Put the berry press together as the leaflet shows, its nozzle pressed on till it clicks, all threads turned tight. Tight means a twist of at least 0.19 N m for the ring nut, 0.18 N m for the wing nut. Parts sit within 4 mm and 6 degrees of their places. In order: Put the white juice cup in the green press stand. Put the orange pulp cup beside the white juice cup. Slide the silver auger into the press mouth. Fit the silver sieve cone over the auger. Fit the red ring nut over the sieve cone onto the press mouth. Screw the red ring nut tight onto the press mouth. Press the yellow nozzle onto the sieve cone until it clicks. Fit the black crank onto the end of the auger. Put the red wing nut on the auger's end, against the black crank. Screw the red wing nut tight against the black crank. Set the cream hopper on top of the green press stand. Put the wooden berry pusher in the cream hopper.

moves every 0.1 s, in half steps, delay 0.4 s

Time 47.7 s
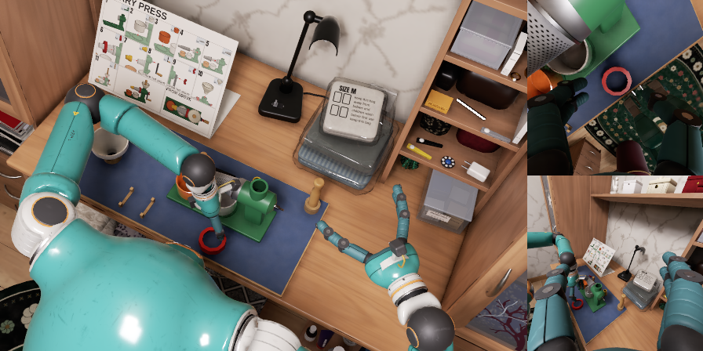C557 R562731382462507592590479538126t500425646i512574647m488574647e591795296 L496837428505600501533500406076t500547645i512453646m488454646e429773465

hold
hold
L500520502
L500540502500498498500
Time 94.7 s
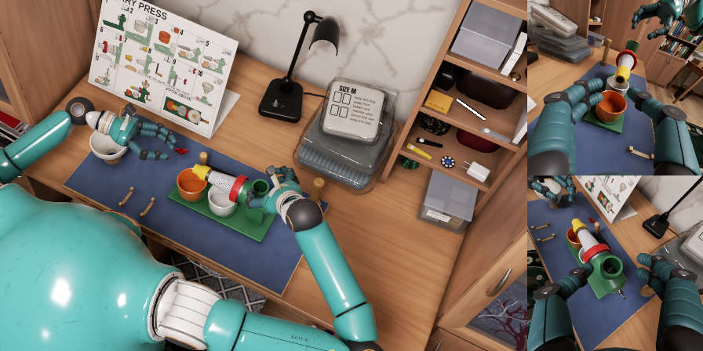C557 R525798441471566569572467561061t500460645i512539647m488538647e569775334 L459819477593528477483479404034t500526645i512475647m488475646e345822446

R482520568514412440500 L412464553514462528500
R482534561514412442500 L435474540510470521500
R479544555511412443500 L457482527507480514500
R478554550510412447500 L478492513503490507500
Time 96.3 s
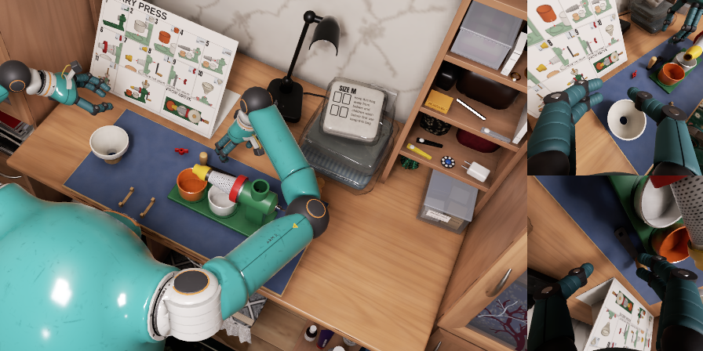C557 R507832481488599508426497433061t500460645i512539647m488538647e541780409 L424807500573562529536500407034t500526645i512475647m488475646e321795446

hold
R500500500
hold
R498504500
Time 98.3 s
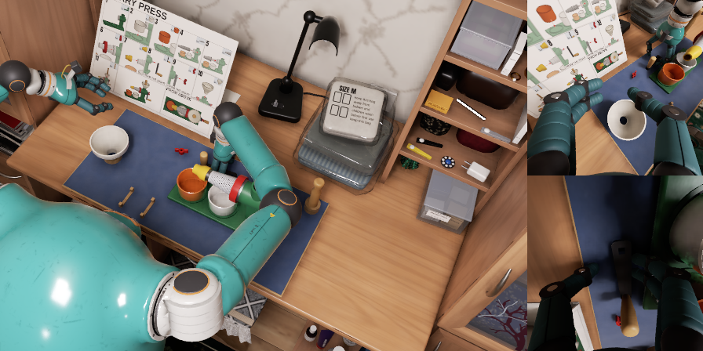C557 R502853482499600500457500410043t500470645i512530647m488530646e532788413 L424807500574561528536500407034t500526645i512475647m488475646e321795446

R500502500t500505500i500496500m500495500
Rt500505500i500496500m500495500
Rt500505500i500496500m500495500
Rt500505500i500496500m500495500
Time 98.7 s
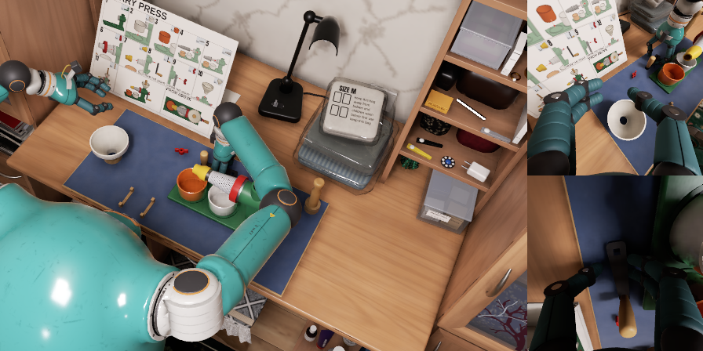C557 R502853482499600500457500410032t500476645i512524646m488525646e532788413 L424807500574561528536500407034t500526645i512475647m488475646e321795446

Rt500505500i500496500m500495500
Rt500499500i500496500m500499500
Rt500507497i500496498m500494498
Rt500520491i500485495m500484494
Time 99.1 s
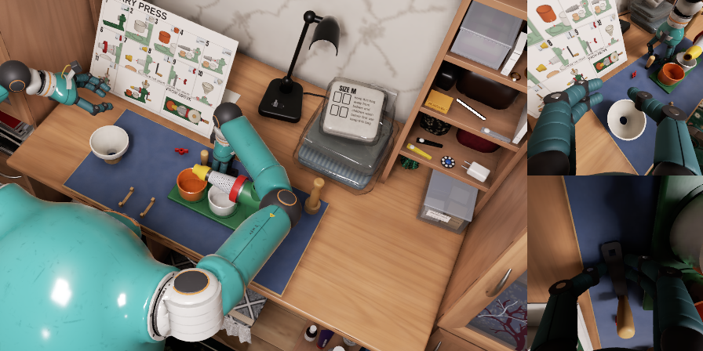C557 R502853481499600500457500410022t500481645i512519646m488521647e532788413 L424807500574561528536500407034t500526645i512475647m488475646e321795446

Rt500532482i500477489m500475489
Rt500534480i500474488m500473488
R500488500500502500500i500473487m500472487
R502470500500504502500t500532481e508480502
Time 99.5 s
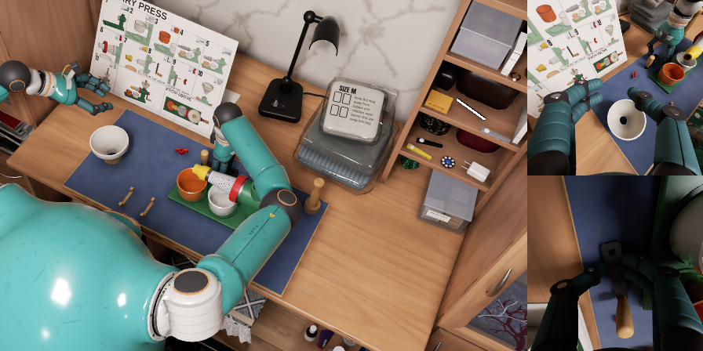C557 R502853482499600500457500410019t500483645i512518646m488520646e532788413 L424807500574561528536500407034t500526645i512475647m488475646e321795446

R508452500496520507500
R519444496491546514500
R535438492486570524500
R546432488485586529500
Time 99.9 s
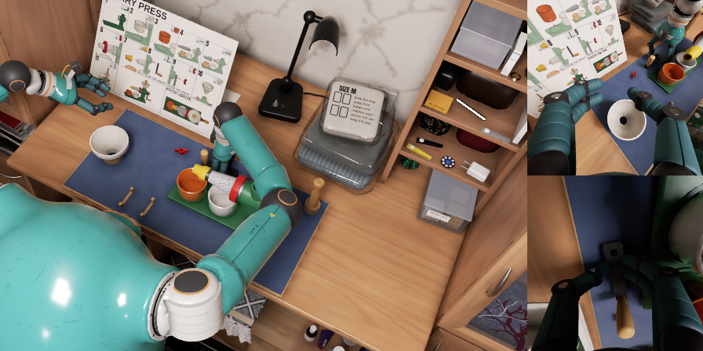C557 R502851482499600500455500410017t500484644i512518646m488519646e533786413 L424807500574561528536500407034t500526645i512475647m488475646e321795446

R555430482482592533500
R563432476479590536500e556488455
R569432469479588538500e560488446
R572436463474584539500
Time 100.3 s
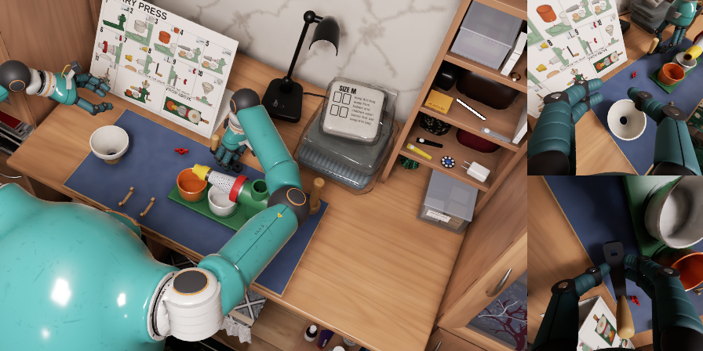C557 R508837480482598496421483441017t500484644i512518646m488519646e538782410 L424807500574561528536500407034t500526645i512475647m488475646e321795446

R572436455472580543500
R566440446467574546500
R562444436462570549500
R558452425460566550500
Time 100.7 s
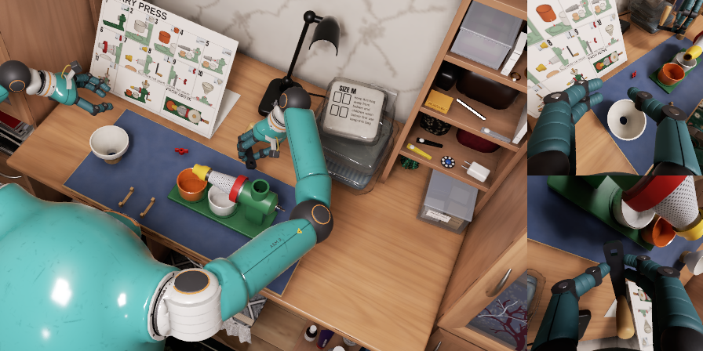C557 R522822474454589501411454503017t500484644i512518646m488519646e550780399 L424806500574561528536500407034t500526645i512475647m488475646e321795446

R557468413457560552500e543512403
R558482403452556555500e538514392
R557506398452552557500e528524389
R553530397451548559500e515532391
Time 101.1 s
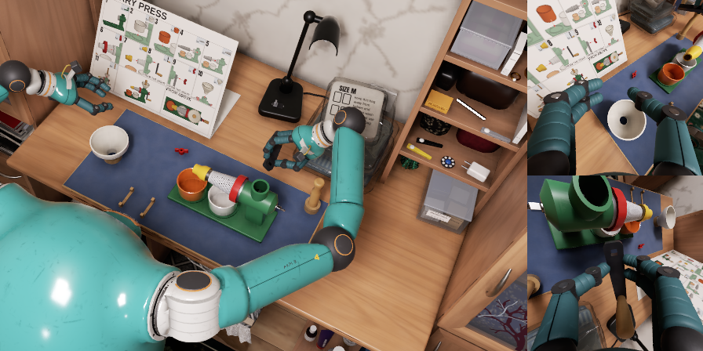C557 R535810461429569510447437557017t500484644i512518646m488519646e560782383 L424807500574561528536500407034t500526645i512475647m488475646e321795446

R538550408451544560500
R520568424451540560500
R499582444453536561500e475574432
R480584464456532557500e459594445
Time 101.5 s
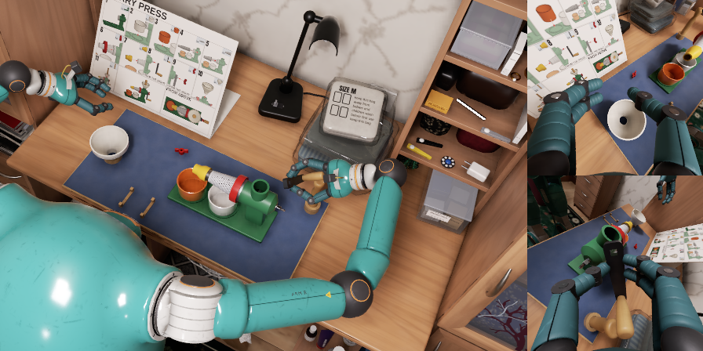C557 R548811437410537524506457590017t500484644i512518646m488519646e566787359 L424807500574561528536500407034t500526645i512475647m488475646e321796446

R472574479464526547500e454590460
R476552490476518533500e460566476
R482530496487510520500e474540490
R490516500494502509500t500531482
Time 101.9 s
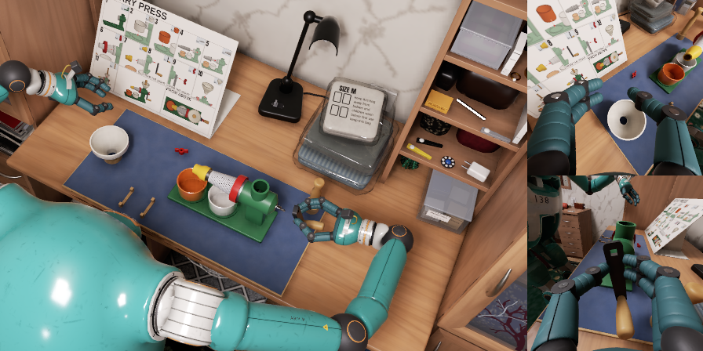C557 R548825427408511538538494592017t500484644i512518646m488519646e562802344 L424807500574561528536500407034t500526645i512475647m488475646e321796446

hold
R500500500
hold
hold
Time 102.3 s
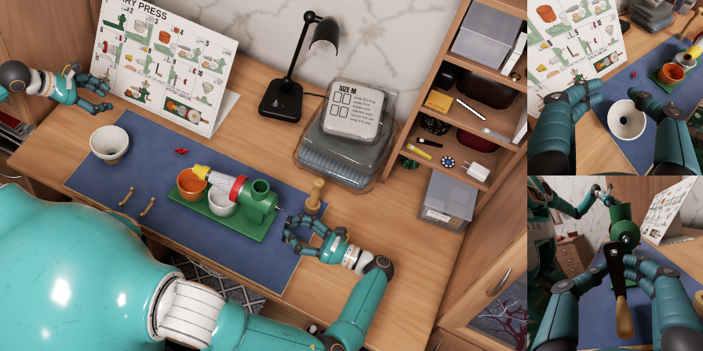C557 R544832426411500545545512588017t500484644i512518646m488519646e555811340 L424807500574561528536500407034t500526645i512475647m488475646e321795446

R501496515498504501500e495510505
R502494527493506504500e491516512
R498494528493506504500e492514515
R493496523495504503500e496506509
R486496517497502503500
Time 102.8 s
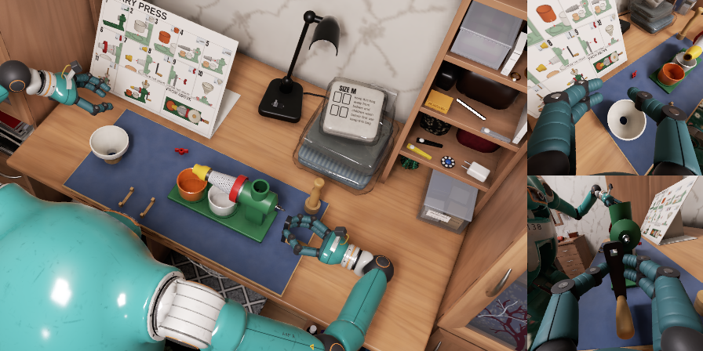C557 R544832427411500546545513588017t500484644i512518646m488519646e555812341 L424807500574561528536500407034t500526645i512475647m488475646e321795446

R483500512
R486500509i500472486
R488500506
R491500504
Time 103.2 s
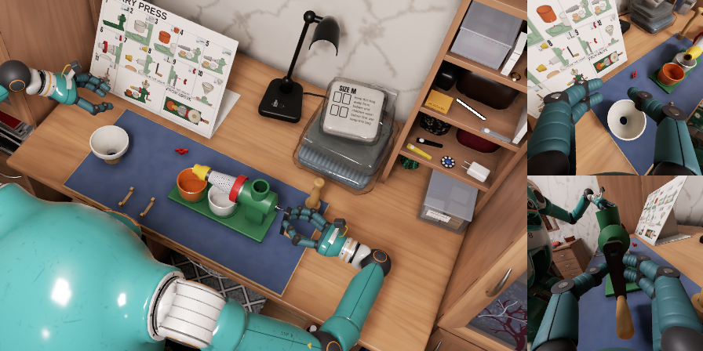C557 R543831432412499548547519586017t500484644i512518646m488519646e554814343 L424807500574561528536500407034t500526645i512475647m488475646e321795446

R491500502
hold
hold
hold
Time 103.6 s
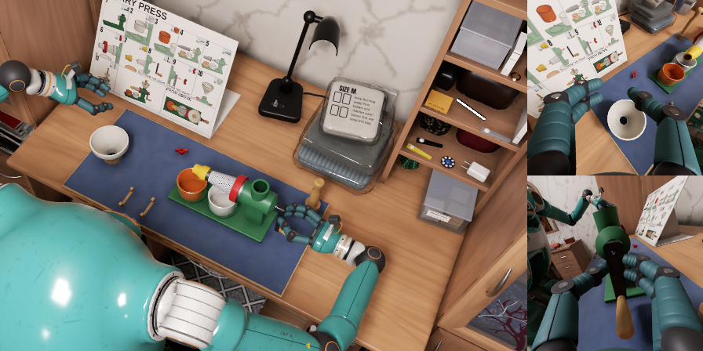C557 R540831434412499548547519586017t500484644i512518646m488519646e553815343 L424807500574561528536500407034t500526645i512475647m488475646e321795446

R497500503505500497500
R494500507512500494500
R494498507514500493500
R495498505512500494500
R495500503507500496500
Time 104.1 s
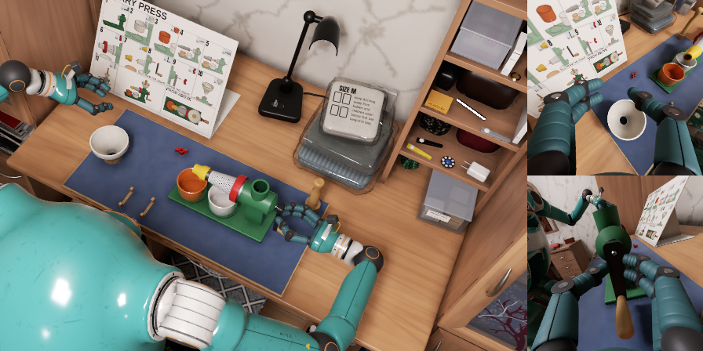C557 R539831434412499548547519586017t500484644i512518646m488519646e553815343 L424807500574561528536500407034t500526645i512475647m488475646e321795446

Rt500524488i500478490m500479491
R500500500t500509497i500492498m500492498
R502500499t500499500i500501500m500501500
Rt500498500i500502500m500502500
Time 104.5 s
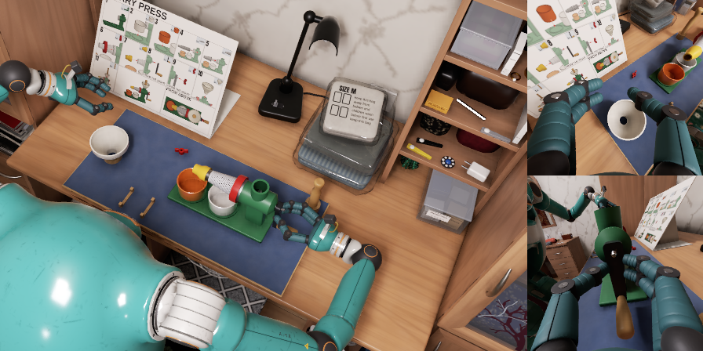C557 R538831435412499548548509587017t500484644i512518646m488519646e552816344 L424807500574561528536500407034t500526645i512475647m488475646e321795446

Rt500497500i500503500m500503500
Rt500497500i500504500m500504500
Rt500491500i500507500m500506500
hold
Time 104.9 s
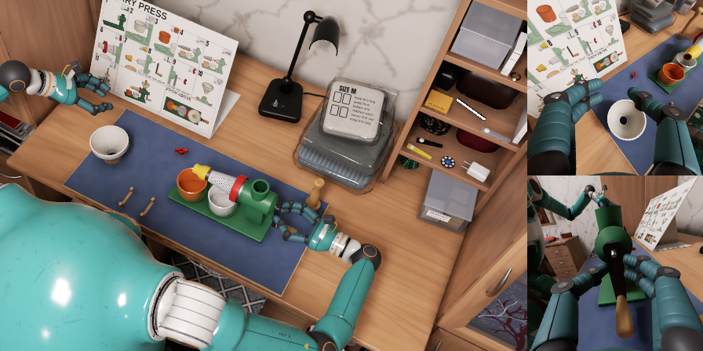C557 R538831435413499548548508587020t500482645i512519646m488520647e552816344 L424807500574561528536500407034t500526645i512475647m488475646e321795446

Ri500504500m500503500
hold
Rt500499501
hold
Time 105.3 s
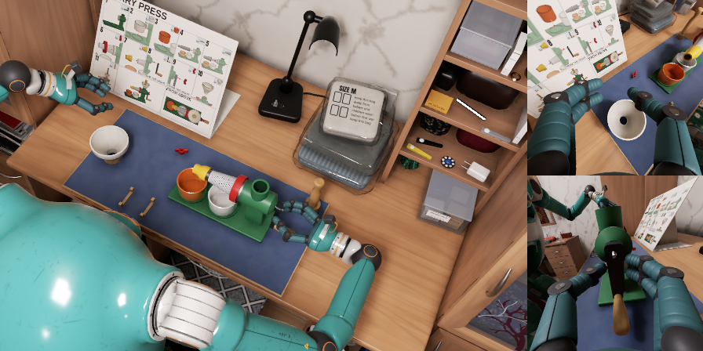C557 R538831435413499548548508587031t500476645i512524646m488525647e552816344 L424807500574561528536500407034t500526645i512475647m488475646e321795446

R512498494
R530494486t500502500i500499500m500498500
R542472487498494489500t500505500i500495500m500495500
R546442498495488476500t500505500
R535416527493482461500t500504500m500496500
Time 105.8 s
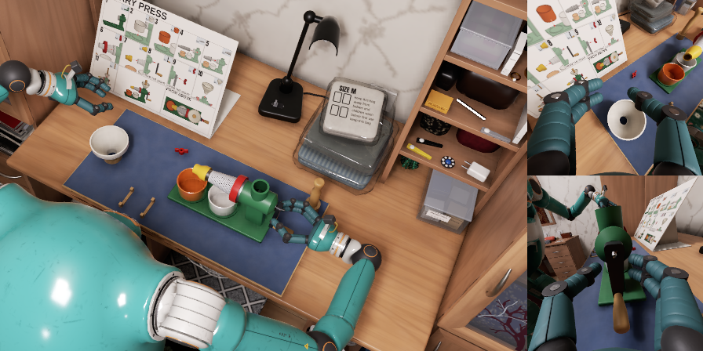C557 R539831435413499548548508587038t500472646i512527646m488527647e552816344 L424807500574561528536500407034t500526645i512475647m488475646e321795446

R520408556489476448500t500505498i500497499m500496499
R491426584486476443500t500501500i500499500m500499500
R463456604486478445500e512424616
R439488611485482451500e490444621
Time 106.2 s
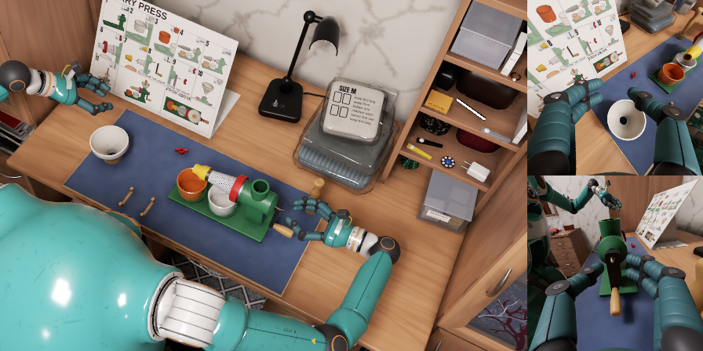C557 R548821435410515541542503591029t500477646i512522646m488522647e559806348 L424807500574561528536500407034t500526645i512475647m488475646e321795446

R425506610486484456500e472458621
R411522600488486456500
R403534588487488458500
R396540578487488458500
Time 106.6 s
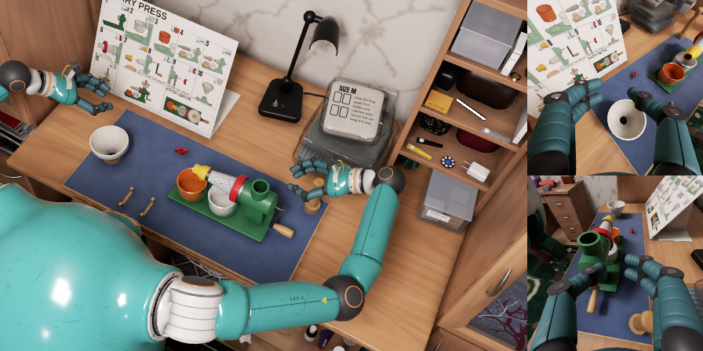C557 R541812455418553522527500596027t500478645i512522646m488521647e562790372 L424807500574562528536500407034t500526645i512475647m488475646e321795446

R391542571489490458500
R387544562491490459500
R384546557493490457500
R381546552496492456500e405478581
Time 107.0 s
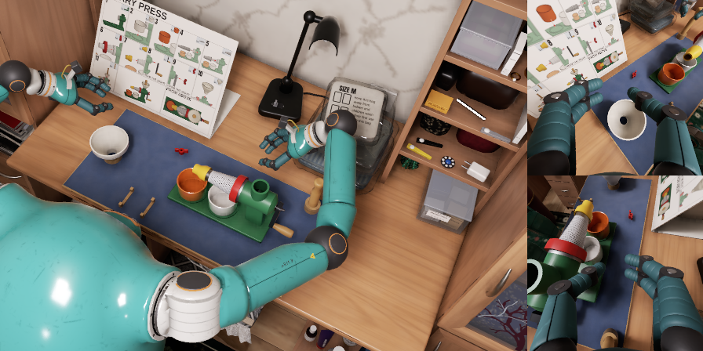C557 R521819474437577508517504599027t500478646i512522646m488521647e552784396 L424807500573562528536500407034t500526645i512475647m488475646e321795446

R380546548498494456500e394478574
R384544541502494457500e386482566
R389546534504494458500e379490554
R410532526506494464500e392490539
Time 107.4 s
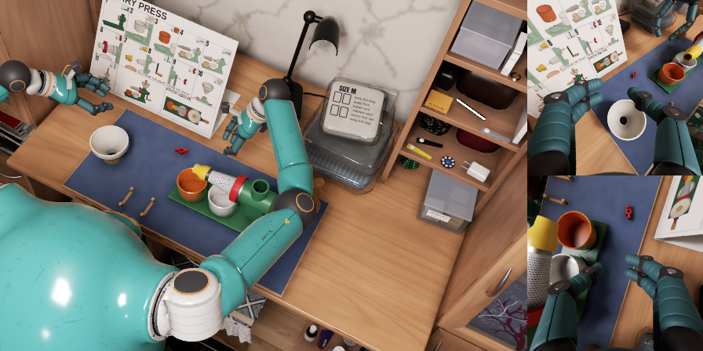C557 R497829486464593498511506599027t500478646i512522646m488521647e534781414 L424807500574562528536500407034t500526645i512475647m488475646e321795446

R435524516504496474500e421496523
R467512509503498486500e457498510
R489506502
hold
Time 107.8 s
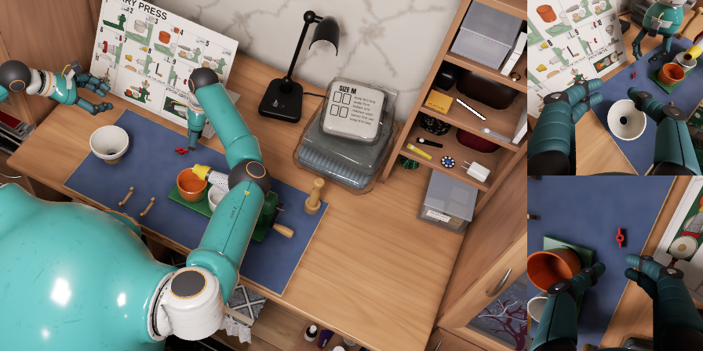C557 R474839494493600498508502600027t500478646i512522646m488521647e509778426 L424807500574562528536500407034t500526645i512475647m488475646e321795446

hold
R500520500
R500538502500500502500
R498550500
